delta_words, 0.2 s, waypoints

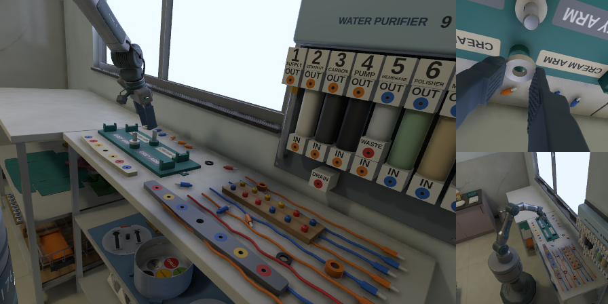R -271 261 953, 18 93 33, -71 -11 70, 31. Base. Camera 1197, 5 33 94, 99 -15 0

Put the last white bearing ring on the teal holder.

R right 21 down 3 away 20 tipaway 0 close 11 B500500500
